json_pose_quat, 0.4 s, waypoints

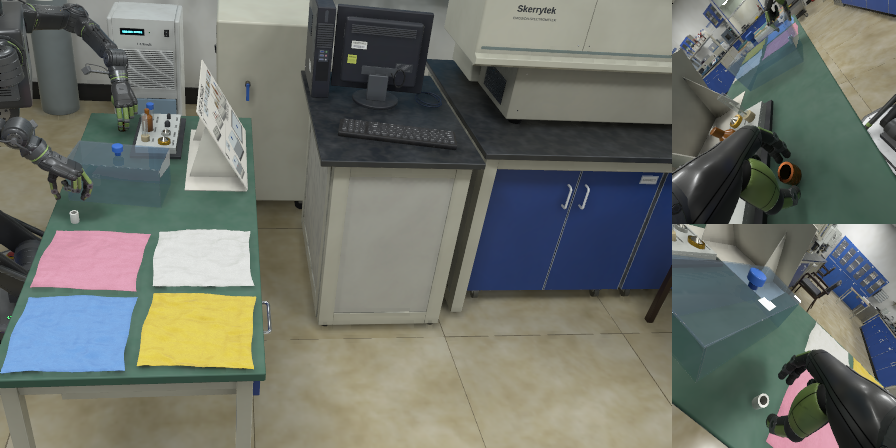R 177 -482 890, 0 0 -100, 99 -11 0, 50, tips 15 14 124, 24 79 125, 6 79 125, -10 40 66, -22 39 59. L 361 78 826, 0 0 -100, -10 99 0, 40, tips 15 -19 125, 24 -74 125, 6 -75 126, -10 -41 65, -21 -39 59. Base. Camera 217 -2219 1918, 33 77 -55, 94 -34 9
{"right": {"position": [0.177, -0.482, 0.890], "rotation": [0.000, 0.743, 0.669, -0.003], "gripper": 0.050, "thumb": [0.015, 0.014, 0.124], "index": [0.024, 0.079, 0.125], "middle": [0.006, 0.079, 0.125], "ring": [-0.010, 0.040, 0.066], "little": [-0.022, 0.039, 0.059]}, "left": {"position": [0.361, 0.078, 0.826], "rotation": [0.002, -0.051, 0.999, -0.002], "gripper": 0.040, "thumb": [0.015, -0.019, 0.125], "index": [0.024, -0.074, 0.125], "middle": [0.006, -0.075, 0.126], "ring": [-0.010, -0.041, 0.065], "little": [-0.021, -0.039, 0.059]}, "base": [0.000, 0.000, 0.000]}

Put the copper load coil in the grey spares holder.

{"right": {"position": [0.178, -0.482, 0.890], "index": [0.024, 0.081, 0.125], "middle": [0.007, 0.081, 0.125], "ring": [-0.010, 0.042, 0.065]}, "left": {"rotation": [0.002, -0.047, 0.999, -0.003], "gripper": 0.026, "thumb": [0.015, -0.027, 0.125], "index": [0.024, -0.067, 0.125], "middle": [0.006, -0.066, 0.126]}}
